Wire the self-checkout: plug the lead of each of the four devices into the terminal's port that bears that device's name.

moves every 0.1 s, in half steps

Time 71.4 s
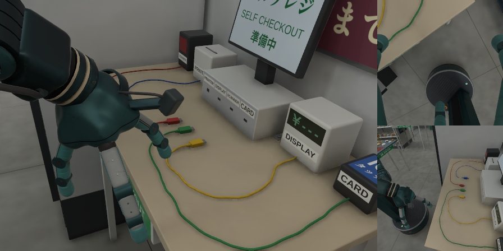C531 R482573328522598503441515421148t500416653i573542653m427542653e404552330

hold
R497500507498498499500t500506500i495497500m505497500
R492502516497492497500t500512500i490494500m510494500
R485504533497486492500t500511500i490494500m510494500
R476504551494478489500t500509500i491495500m509495500
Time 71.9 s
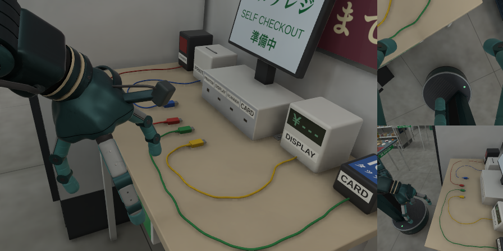C531 R480574333525597502448516416128t500428653i562536653m438536653e402554332

R471506562492474488500t500506500i491495500m509495500
R471506564491474487500t500505500i491495500m509495500
R471506562491474487500t500505500i491495500m509495500
R472506560492474488500t500507500i491495500m509495500
R470506559492474488500t500508500i491495500m509495500
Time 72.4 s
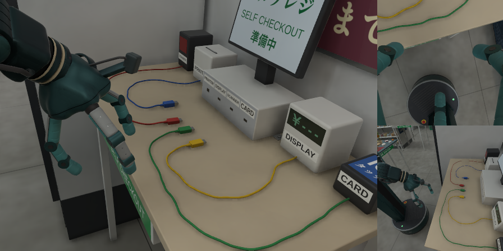C531 R472575350537593502472513405101t500437653i549529653m451529653e393561340

R470506561492474488500t500508500i490494500m510494500
R470504561492474488500t500508500i490494500m510494500
R470504561492472488500t500508500i490494500m510494500
R470504561493472486500t500508500i490494500m510494500
R468506560495474487500t500509500i489494500m511494500
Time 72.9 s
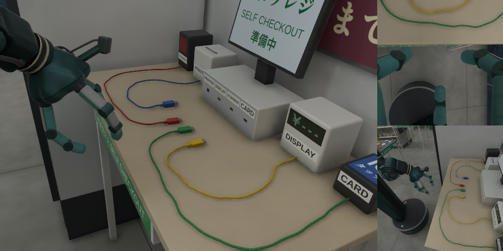C531 R464577367548587506499508400070t500450653i535520653m465520653e383566346

R466506559494474489500t500512500i489494500m511494500
R468504560492474488500t500512500i489493500m511493500
R469504558493474486500t500513500i495497500m505497500
R467504557493472486500t500513499i494497499m506497499
R466504559492472488500t500513499
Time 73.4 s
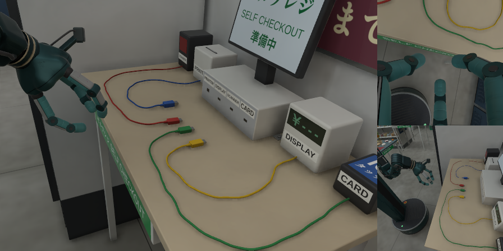C531 R455578384557581514525499403039t500469653i523513653m477513653e374569350

R466504559492474488500t500510496i484491493m516491493
R464504558493474486500t500501500i499499500m501499500
R465504557493472486500t500502499i497498499m503498499
R465504557495472487500t500514495i487493493m513493493
R465504557495474487500t500500501i504502502m496502502
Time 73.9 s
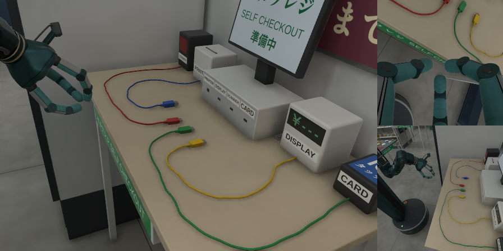C531 R445579400562575524547488413011t500482649i511506648m489506648e367570352

R465504557493474486500t500500501i499500500m501500500
R463502556493474486500t500493504i511506505m489506505
R463502556492472488500
R463502556492472488500t500498501
R464504554495474487500
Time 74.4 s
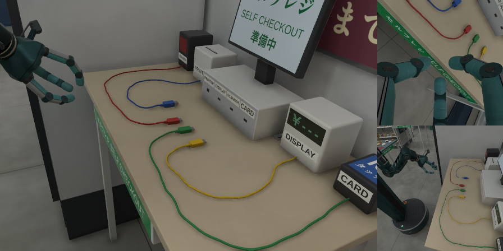C531 R435579416564568535565475429030t500476652i520512652m480512652e363571354

R462504553495474487500
R462502553493472486500
R462502553493472486500
R467502548494476489500
R471502539497480492500
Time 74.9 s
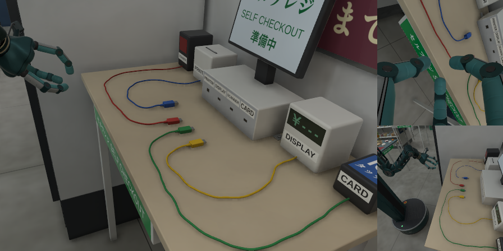C531 R425580430563563546576462447031t500476652i521512652m479512652e361571355

R482500525498486495500
hold
R500500500
hold
hold
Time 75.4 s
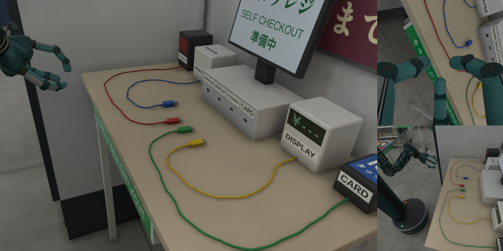C531 R423580432562562549578461451031t500476652i521512652m479512652e361571356

B504500498
B514500492
B528500484
B541499477
B551499472
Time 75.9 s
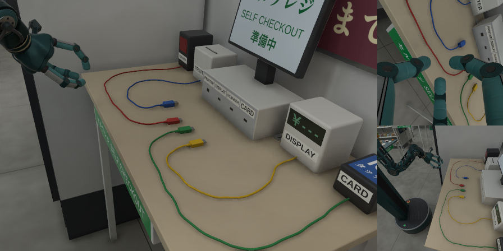C531 R437579437565562545575461447031t500476652i521512652m479512652e369571363

B557498469
B560498467
B560498468
B556499471
B549499474
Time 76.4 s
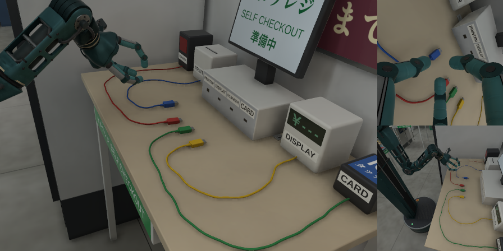C531 R472580448569562537568461438031t500476652i521512652m479512652e395571382

B539499479
B527499485
R495496497500500498500 B513500494
hold
hold
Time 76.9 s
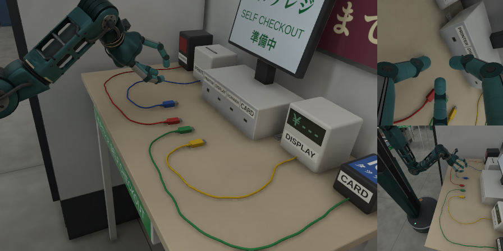C531 R483580450571562535566461436031t500476652i521512652m479512652e406571389

hold
hold
hold
R501526496499502504500
R496548489497504505500
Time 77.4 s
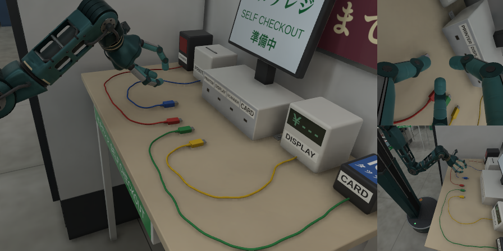C531 R483584450570563534566461435031t500476652i521512652m479512652e405571388

R495558487497504505500
R497556487497504505500
R500536492
R500512498500500502500
hold
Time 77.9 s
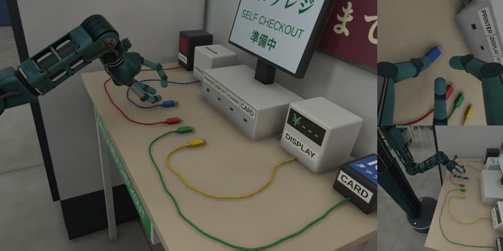C531 R482593447569566531566462435031t500476652i521512652m479512652e401572386

hold
hold
hold
R512506509499500504500
R523514516496502509500
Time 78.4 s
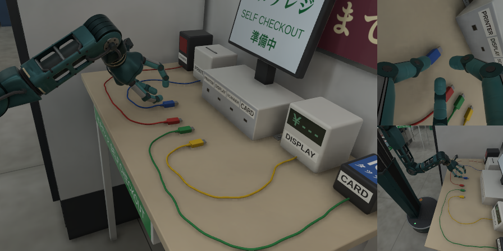C531 R484594449567567530566463435031t500476652i521512652m479512652e403571386

R529522517495502513500
R527526516494502515500
R522524511495502513500
R513520507496502509500
R505516503497502505500
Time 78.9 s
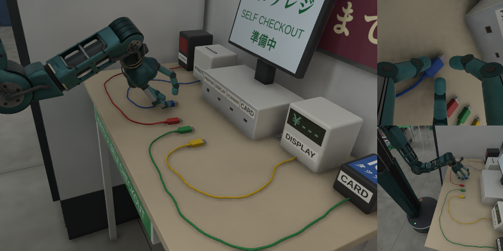C531 R489600452560576526569468435031t500476652i521512652m479512652e412569392

R502512502497500503500
hold
hold
hold
Rt500505500i496498500m504498500
hold
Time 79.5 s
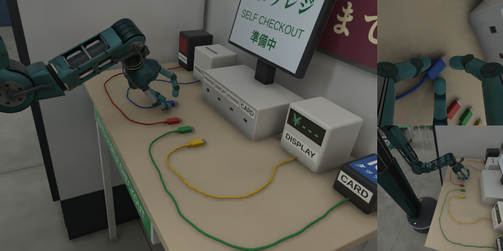C531 R489602452559577525569468435030t500477652i520512652m480512652e413569393

Rt500505500i496498500m504498500
Rt500501500i499500500m501500500
Rt500508497i489494495m511494495
Rt500518491i478487487m522487487
Rt500524486i471483479m530483479
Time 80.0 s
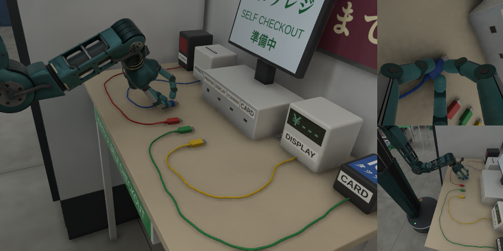C531 R489602452559577525569468435012t500483652i508505648m486508651e413569393

Rt500522488i481489486m526485482
Rt500520490i495497497m523487485
Rt500517491i506504507m520488487
Rt500514493i510506509m517490490
Rt500512495i510506508m514492493
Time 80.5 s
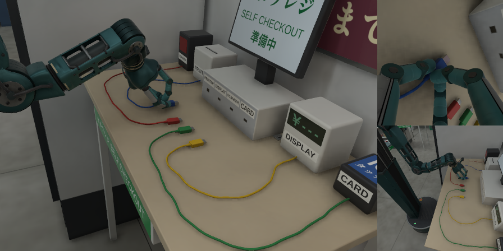C531 R489602452559577525569468435008t500484651i496498641m486508651e413569393

Rt500510496i508505505m511493494
Rt500509496i506503504m510494495
Rt500507497i505503503m508495496
R500498500i505503503m507496497
R500492500t500506497m506496497
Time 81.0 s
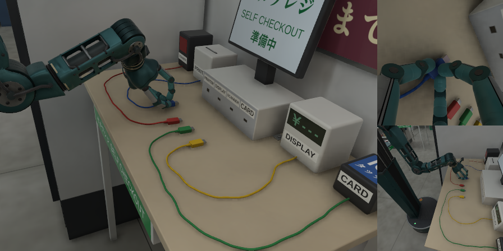C531 R489601452559577525569468435010t500483652i506503648m485508652e413569393

R500482500i503502501m506496497
R500484500t500505498i502501501m505496498
R500492500t500506497m506496497
Rt500508497i498499499m509494496
Rm509494495
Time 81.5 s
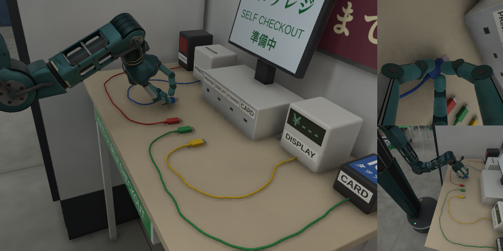C531 R489599452559577525569468435013t500483652i508505649m485509652e414569393

Rm509494495
R508494502503500497500t500517491i488493492m520488487
R519486504504498491500t500529481i475485478m534480472
R536480506504496491500t500537472i469482467m541476459
R551482510503496495500i479488478m541476458
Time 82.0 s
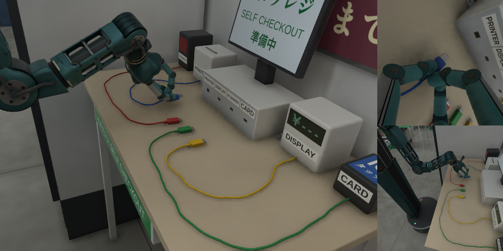C531 R494596453562573528569466436013t500485651i485492630m489506650e416568394

R559486511500496500500t500536473i494496497m539477459
R557492513496494509500i506503512
R546496513493496515500
R534498512493498515500t500535473i501500504m523486477
R519498508493498511500i500500503m523487478
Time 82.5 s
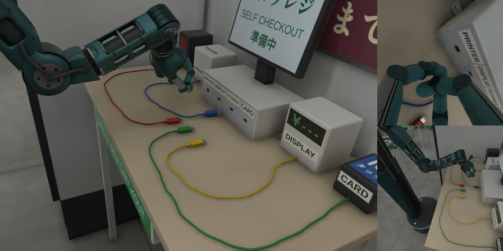C531 R507594456555579527573469439012t500491650i477486624m506496638e432561401

Rt500500502i529516529m483510514
Rt500499504i530517532m484509517
Rt500500503
Rm490506510
Rm495503503
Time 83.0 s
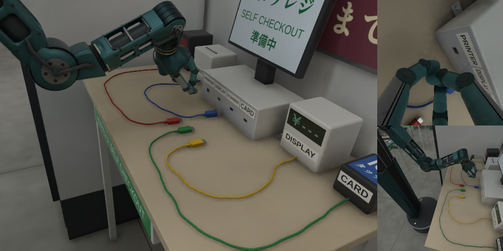C531 R508594457553580526574470440003t500491654i489493642m492504653e434560402

Rm500500499
hold
Rt500507496i512507508m505497497
Rt500510495i510506507m507496496
R500496490500502498500t500507496i512507508m505497497
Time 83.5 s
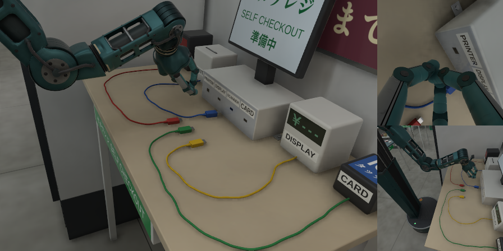C531 R508594456554580526574470440005t500490655i490494642m491505654e434560402

R503492476504504493500t500497498i520512510m498501498
R504492458505506487500t500488498i529517510m490506499
R506494440506510483500t500486498i531518510m489506499
R506498436508512483500i521512505
R506502440508510483500
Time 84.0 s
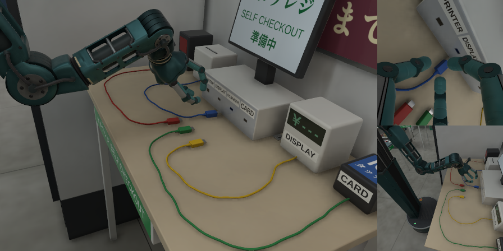C531 R509592443565571526565465433029t500476652i519511652m480511652e426565394

R504504454505508487500t500499500
R504504466504506491500
R503504480502504492500
hold
R500500498
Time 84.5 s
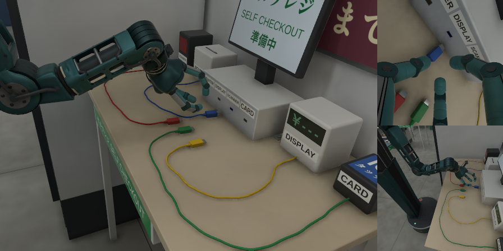C531 R510593436571565525560462429032t500476652i521512652m479512652e420568390

hold
hold
R509506504499500504500
R524512510498502510500
R534518514497504512500
R537524517495504513500
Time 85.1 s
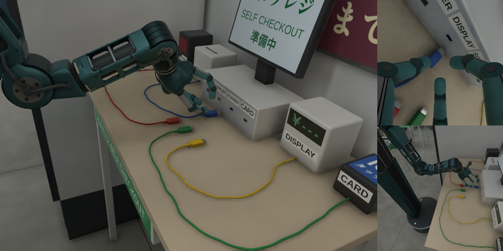C531 R516596438567571522561465429032t500476652i521512652m479512652e426566392

R532526513495504513500
R523526509497502512500
R513522505498502508500
R506512501499502504500
R500508500
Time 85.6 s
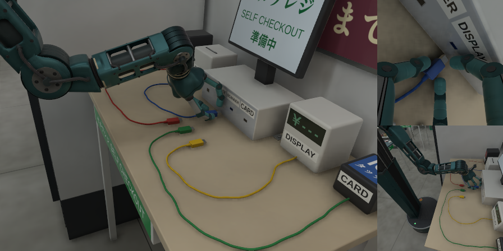C531 R520602440562576519562468428032t500476652i521512652m479512652e433562395

R500504500500500502500
hold
hold
hold
R500498500t500504500i496498500m504498500
hold
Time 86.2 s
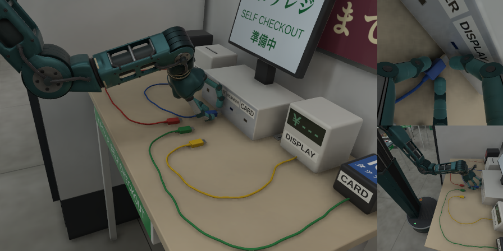C531 R520602440561577519562468429028t500478652i520511652m481511652e434562395

Rt500505500i496498500m504498500
Rt500504500i496498500m504498500
Rt500504499i494497498m506497498
Rt500514493i482489489m519489489
Rt500523487i472484480m529483479
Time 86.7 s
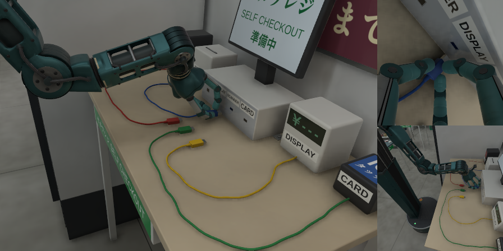C531 R520602440561577519562468429010t500483652i506504647m486508651e434561395

Ri478487484m526485481
Ri490494493m524486483
Rt500519490i504502505m522487485
Rt500517492i508504508m519489488
Rt500514493i508505507m517490490
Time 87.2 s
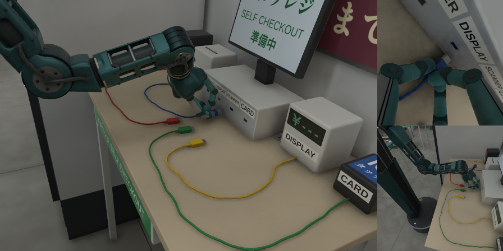C531 R520602440561577519562468429011t500483652i493496638m486508651e434561395

Rt500513494i509505508m514491492
Rt500511495i505503504m512492493
R498498500t500509496i501500500m511494495
R494496499i505503503
R490490498t500509496m510495495
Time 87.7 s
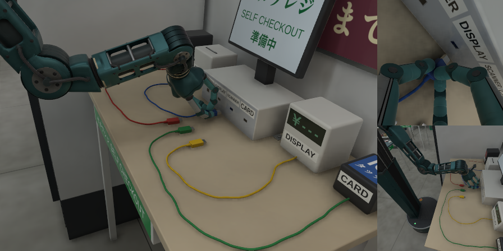C531 R519601440561577519562468429007t500483652i501501644m486508652e433562395

R487484495t500508496i506503504
R489486495t500508497m509495495
hold
hold
R500498502
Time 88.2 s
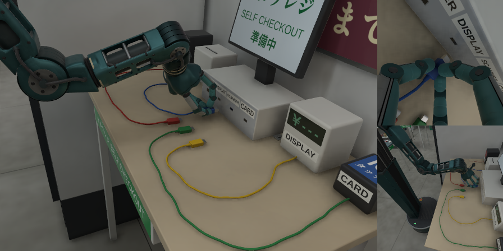C531 R518599439561577519562468429010t500482652i505503647m486508652e432563394

R497482503501498494500t500518490i489494492m521488487
R492468508505494489500t500530480i476486478m535480471
R479462522505490489500t500536473i471483469m541476459
R469462536504490493500t500536473i482490481m541476458
R467472548500490498500t500536474i495497498m542475458
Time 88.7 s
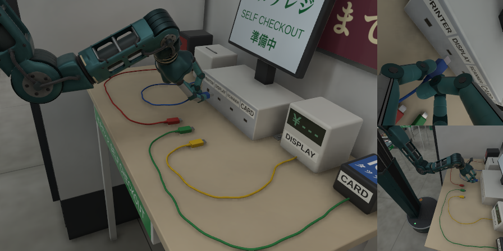C531 R513590445565571526564466432021t500485651i478487621m486508651e428564395

R468486552497488505500i505503511
R476502550495488511500
R488516544493490515500i501501502
R497522530493494515500i497498496
R500520516495496511500
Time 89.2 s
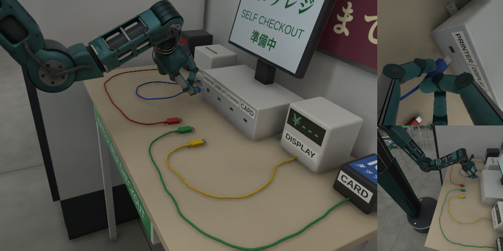C531 R508593456555579526573469439019t500484652i481489628m487508651e432561401

R501512506499498506500
Ri501500500
hold
hold
R508500502502498502500
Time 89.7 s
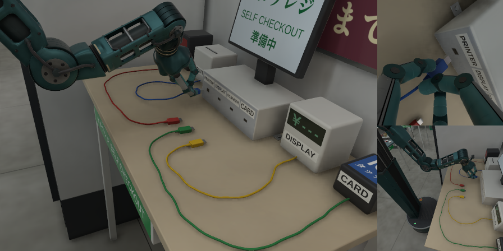C531 R508594457553580527574470440019t500484652i481489628m487508651e434560402

R516500504
R517500506
R513500505
R507498504
R506500501
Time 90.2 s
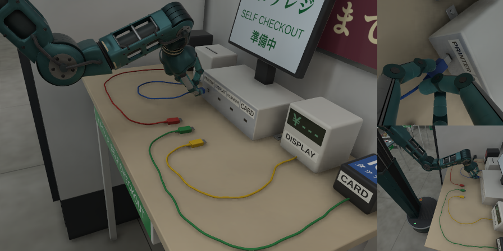C531 R512594458553581528575471441019t500484652i481489628m487508651e437558403

R504502499
R504502499
R502498502
R501496506
R503498505500500502500
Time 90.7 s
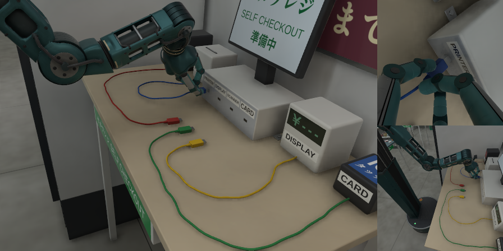C531 R512594459552581527575471441019t500484652i481489628m487508651e438557403

R506502501497498503500
R511504505492498506500
R515504507490500508500
R514502509491500504500t500537472m541476459
R515502507494500501500
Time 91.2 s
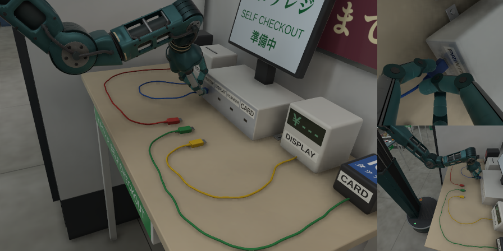C531 R514594460548585522577471443019t500485652i481489628m486508651e443553407

R515502507496500499500
R515502507
R513500505
R515500506t500536473m542475457
hold
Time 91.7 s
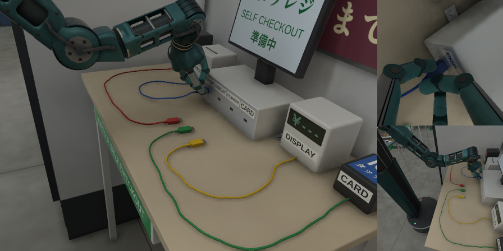C531 R515595460548585521577471444019t500485652i481489628m486508651e445551408

hold
R513500505t500528482m535480471
R509500504t500511495m514492493
R507502504t500499500m500500501
R505502503i501501500m499500500
R503502503t500499499i502501501m499500500
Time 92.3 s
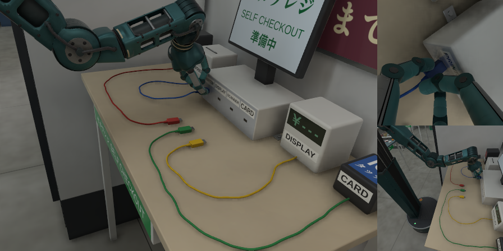C531 R516594461548585521577470443022t500482652i481489628m484509652e444552408

R498502500t500499499i503502501m499501499
R491498496t500496499i515509511m496502499
R485496493t500492500i527516518m490506500
R478488487503502497500i530517519
R470482477504504493500t500497501i524514514m495503501
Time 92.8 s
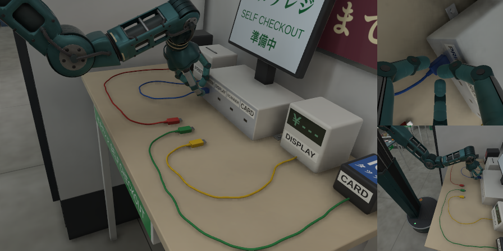C531 R512593458550584522576470442026t500474652i508505646m475514652e441554406

R458480460504504491500t500501501i515509508m500500501
R449482443507504487500i509505504m503498500
R445488434509506486500m504498500
R444494432509506488500i503502501
R446502432507506487500
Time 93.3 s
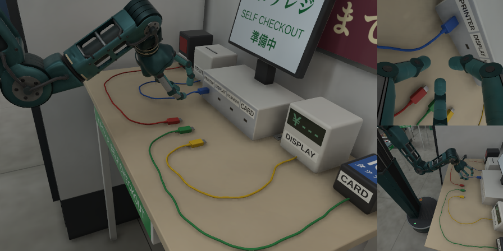C531 R498589442561575525569466436032t500476653i520512652m478512652e423566394

R448508431507506485500
R452514434507506487500
R457516439507506487500
R464516451505504489500
R473512465504504493500
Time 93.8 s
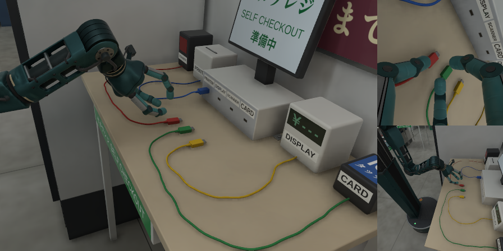C531 R487592426570566526562462431032t500476653i521512652m479512652e399572383

R486508480
hold
hold
hold
R513510507499500506500
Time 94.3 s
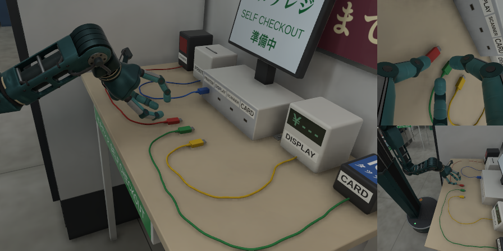C531 R486593425570566526561462430032t500476653i521512652m479512652e396572382

R526518512496500509500
R533524516495502513500
R531528515495502513500
R524528512495502511500
R515524507498500510500
